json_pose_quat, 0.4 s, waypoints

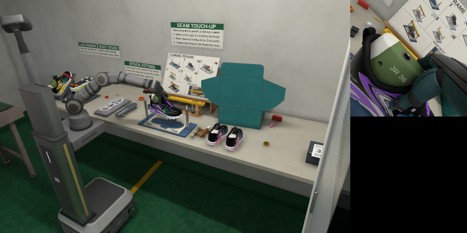R 400 -440 166, 11 9 -99, 99 6 12, 52, tips 13 2 106, 17 67 105, 4 65 105. Base. Camera -865 -1370 922, 73 49 -48, 52 -85 -7
{"arm": {"position": [0.400, -0.440, 0.166], "rotation": [0.009, 0.682, 0.728, 0.072], "gripper": 0.052, "thumb": [0.013, 0.002, 0.106], "index": [0.017, 0.067, 0.105], "middle": [0.004, 0.065, 0.105]}, "base": [0.000, 0.000, 0.000]}

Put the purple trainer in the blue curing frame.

{"arm": {"position": [0.400, -0.440, 0.127], "rotation": [-0.001, 0.683, 0.728, 0.055], "gripper": 0.037, "thumb": [0.015, 0.036, 0.102], "index": [0.017, 0.045, 0.100], "middle": [0.004, 0.057, 0.103]}}
